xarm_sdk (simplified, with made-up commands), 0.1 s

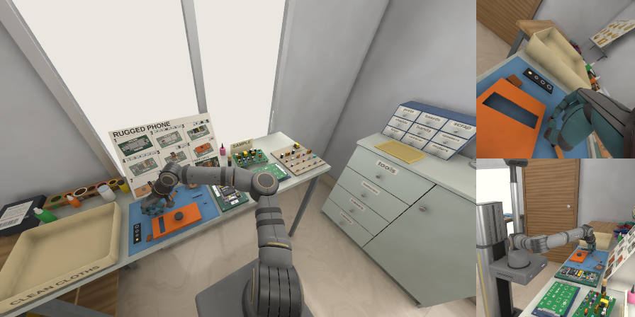R 478 250 862, 0 0 -100, 28 96 0, 0, tips 15 29 91, 16 47 92, 5 37 58. Base. Camera 16 120 1430, 69 -35 -63, -46 -89 0
arm.set_servo_cartesian([478.2, 250.4, 861.7, -179.8, 0.0, 163.6])
arm.set_gripper_position(0)
arm.move_thumb(14.8, 29.5, 90.9)
arm.move_index(16.1, 46.6, 92.3)
arm.move_middle(5.2, 36.6, 57.8)
base.move(0.0, 0.0, 0.0)

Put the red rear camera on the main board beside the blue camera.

arm.set_servo_cartesian([485.6, 205.6, 880.4, -179.8, 0.0, 151.5])
arm.set_gripper_position(1)
arm.move_thumb(15.2, 32.3, 89.8)
arm.move_index(16.4, 44.0, 91.0)
arm.move_middle(5.2, 36.6, 57.7)
base.move(0.0, 0.1, 0.0)
